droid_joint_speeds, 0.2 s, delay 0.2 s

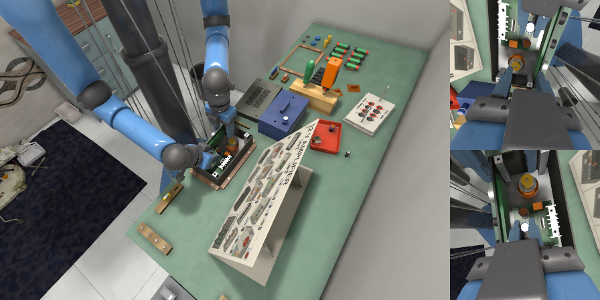R joints -24 -5 86 37 -83 -96, 311 32 49, -24 55 -80, 92 40 0, 18. L joints -30 -22 119 0 -97 -36, 272 107 110, 0 0 -100, -91 -41 0, 50. Torso joints 816. Base. Camera 761 -100 780, -51 21 -83, 50 86 -9

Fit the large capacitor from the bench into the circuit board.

[-0.03, 0.03, -0.12, 0.01, 0.08, -0.03, 1.00, 0.01, 0.00, 0.00, 0.00, 0.00, -0.01, 0.46, 0.000, 0.000, 0.000, 0.00]
